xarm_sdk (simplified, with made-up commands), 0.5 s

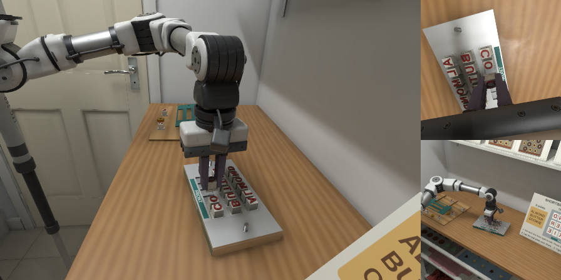R 674 -319 68, 1 0 -100, -100 -4 -1, 17. Base. Camera 571 -640 329, 26 85 -45, 96 -26 5
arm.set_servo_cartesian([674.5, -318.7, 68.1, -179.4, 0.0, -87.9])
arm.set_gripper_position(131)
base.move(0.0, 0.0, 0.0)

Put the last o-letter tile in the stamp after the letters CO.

arm.set_servo_cartesian([674.1, -318.8, 44.0, -179.4, 0.0, -87.9])
arm.set_gripper_position(0)
